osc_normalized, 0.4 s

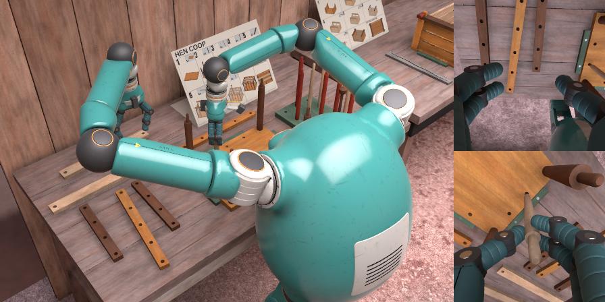R 355 110 231, -3 4 -100, -79 62 4, 4, tips 0 -11 145, 12 10 146, -12 10 146. L 415 343 324, 0 1 -100, 9 -100 -1, 56, tips 0 37 146, 12 -36 147, -12 -36 147. Base. Camera -633 702 1179, 64 -41 -65, -54 -84 -1

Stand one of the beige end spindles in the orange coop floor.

[-0.004, -0.003, -0.083, 0.000, 0.000, 0.000, 1.00, 0.000, 0.000, 0.000, 0.000, 0.000, 0.000, 0.000, 0.000, 0.000, 0.000, 0.000, 0.000, 0.000, 0.000, 0.000, 0.12, 0.000, 0.000, 0.000, 0.000, 0.000, 0.000, 0.000, 0.000, 0.000, 0.000, 0.000, 0.000]
